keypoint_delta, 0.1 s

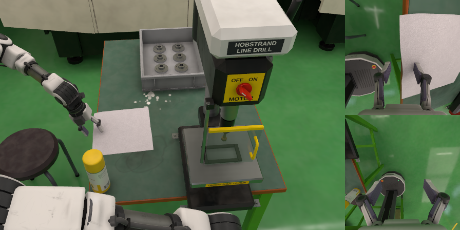R 71 684 187, 0 100 0, 9 0 -100, 96. L -323 987 853, 28 96 2, 96 -28 8, 56. Camera 1732, 0 72 69, 100 0 0

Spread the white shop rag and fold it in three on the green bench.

R500500500500500500500500500 L500500501462512496539490502
